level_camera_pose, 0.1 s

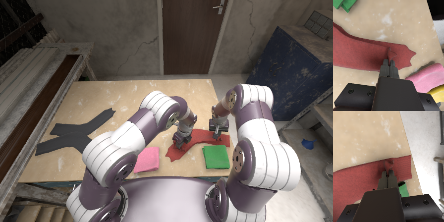R 295 735 404, 22 98 -1, 96 -21 -20, 6. L 69 737 337, -12 99 -12, -71 -17 -68, 4. Base. Head 0 52. Camera 1597, 0 79 62, 100 0 0
R574684351522598499596479480006 L517684334488599488429483432004 B500500500 E500500

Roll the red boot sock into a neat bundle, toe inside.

R574684351522598499596479480007 L517684334486598486429480433002
